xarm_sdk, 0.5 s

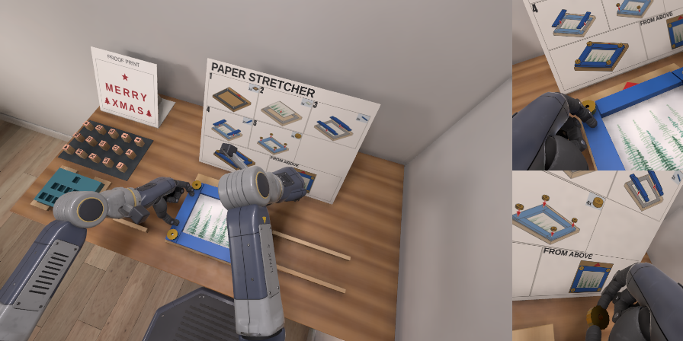R 515 -100 894, 1 0 -100, 81 -58 1, 11, tips 18 28 107, 17 64 108, 7 45 63, -10 42 56, -22 42 51. L 411 126 847, -1 -43 -90, -100 3 0, 47, tips 15 -4 123, 15 -89 124, 7 -43 74, -10 -40 66, -21 -39 59. Base. Camera 261 -104 1470, 45 12 -88, 33 -94 4
right.set_servo_cartesian([515.3, -100.5, 894.5, 179.4, -0.6, 54.4])
right.set_gripper_position(99)
right.move_thumb(18.0, 28.4, 106.5)
right.move_index(17.5, 64.0, 108.5)
right.move_middle(6.6, 45.2, 62.8)
right.move_ring(-10.0, 42.4, 55.9)
right.move_little(-22.0, 42.0, 50.6)
left.set_servo_cartesian([411.2, 126.2, 846.8, 179.8, -25.4, -91.5])
left.set_gripper_position(414)
left.move_thumb(15.2, -4.5, 123.3)
left.move_index(14.7, -89.1, 123.8)
left.move_middle(6.6, -43.4, 73.7)
left.move_ring(-10.3, -40.3, 65.7)
left.move_little(-21.4, -39.3, 59.5)
base.move(0.0, 0.0, 0.0)

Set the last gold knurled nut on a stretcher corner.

right.set_servo_cartesian([486.8, -64.9, 881.1, 180.2, -0.2, 72.8])
right.set_gripper_position(0)
right.move_thumb(17.7, 31.2, 105.1)
right.move_index(18.5, 58.1, 106.1)
right.move_middle(6.6, 44.5, 62.4)
right.move_ring(-10.5, 41.8, 56.5)
right.move_little(-21.6, 42.1, 50.4)
left.set_servo_cartesian([411.0, 126.5, 844.2, 180.2, -25.3, -91.8])
left.set_gripper_position(399)
left.move_thumb(11.2, -6.5, 123.3)
left.move_index(14.6, -89.6, 123.8)
left.move_middle(6.6, -43.4, 73.8)
left.move_ring(-10.4, -40.4, 65.6)
left.move_little(-21.2, -38.5, 59.5)
base.move(0.1, 0.0, 0.0)
